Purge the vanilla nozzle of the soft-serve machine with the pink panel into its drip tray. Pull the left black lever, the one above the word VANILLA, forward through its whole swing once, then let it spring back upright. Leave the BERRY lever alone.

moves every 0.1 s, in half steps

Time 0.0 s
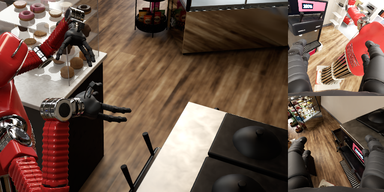C537 R481731554564537567568514428126t518426647i518574647m482574647r482426647e440777468 L437761667511538408410464474126t518574647i518426647m482426647r482574647e383803736

R499498498 L499498498
L508498491503498500500t500496500i500504500m500504500r500496500
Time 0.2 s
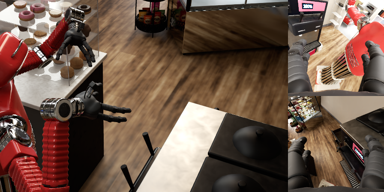C537 R481731554564537567568514428126t518426647i518574647m482574647r482426647e440777468 L437761666512538408411464474126t518574647i518426647m482426647r482574647e383803736

L520500475506494500500t500493500i500508500m500508500r500492500
L537500454511488501500t500490500i500510500m500510500r500490500
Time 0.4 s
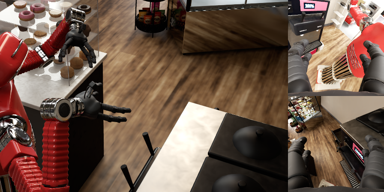C537 R481731554564537567568514428126t518426647i518574647m482574647r482426647e440777468 L440761663514541410412464470120t518568647i518432647m482432647r482568647e385802735

L554502437515482503500t500490500i500510500m500510500r500490500
L562502428517480501500t500492500i500510500m500510500r500490500
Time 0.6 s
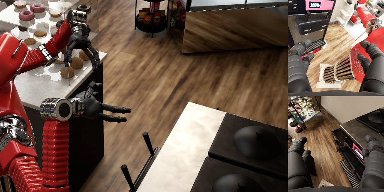C537 R481731554564537567568514428126t518426647i518574647m482574647r482426647e440777468 L447762656520546414414465462106t518561647i518439647m482439647r482561647e390799734

L565504425517478501500t500494500i500510500m500510500r500490500
L565504425517478501500t500494500i500511500m500511500r500489500
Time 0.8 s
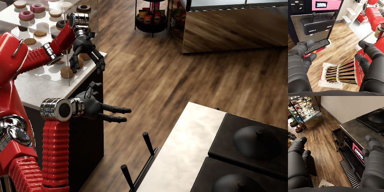C537 R481731554564537567567514428126t518426647i518574647m482574647r482426647e440777468 L454763648526552419418468453096t518557647i518445647m482445647r482555647e397795731

L565506425517478501500t500494500i500511500m500511500r500489500
L566506424518478503500t500493500i500511500m500511500r500489500
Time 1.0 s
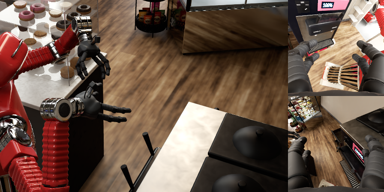C537 R481731554564537567567514428126t518426647i518574647m482574647r482426647e440777468 L462764640531558424422470445085t518553647i518452647m482452647r482548647e404791727

L565508428518478503500t500493500i500511500m500511500r500489500
L565508428518478500500t500492500i500511500m500511500r500489500
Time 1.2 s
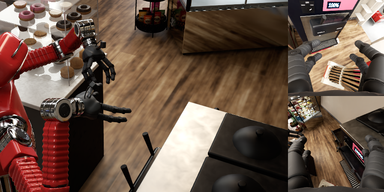C537 R481731554564537567567514428126t518426647i518574647m482574647r482426647e440777468 L469765632536563431427474437074t518549647i518459647m482459647r482541647e411785722

L565510425518478500500t500492500i500512500m500512500r500488500
L566510424517478501500t500491500i500506500m500506500r500494500
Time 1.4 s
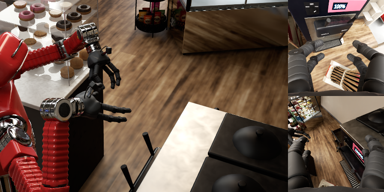C537 R481731554564537567567514428126t518426647i518574647m482574647r482426647e440777468 L476767625541568439432478430062t518543647i518465647m482465647r482535647e418780716

L568512425517478501500t500491500i500505500m500505500r500495500
L568516425517478501500t500491500i500504500m500504500r500496500
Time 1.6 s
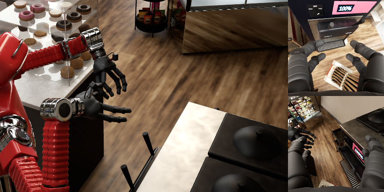C537 R481731554564537567567514428126t518426647i518574647m482574647r482426647e440777468 L484769617545572446438482424054t518537647i518467647m482467647r482533647e424775709

L566518430517478501500t500495500
L566522430520478501500t500495500
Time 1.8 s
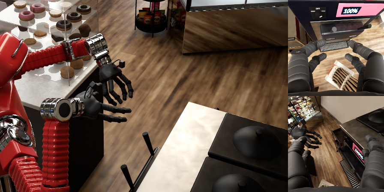C537 R481731554564537567567514428126t518426647i518574647m482574647r482426647e440777468 L491771609548575455444486418048t518534647i518469647m482469647r482531647e429770700

L566526430520478501500t500496499i500506499m500506499r500494499
L561532433517478501500t500491498i500513497m500513497r500487497
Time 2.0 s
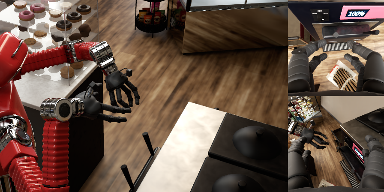C537 R481731554564537567567514428126t518426647i518574647m482574647r482426647e440777468 L498774602550579464450492413042t518531646i518473646m482473646r482527646e433766690

L557538443516480500500t500499500i500501500m500501500r500499500
L546538458513482499500t500501501i500495501m500495501r500505501
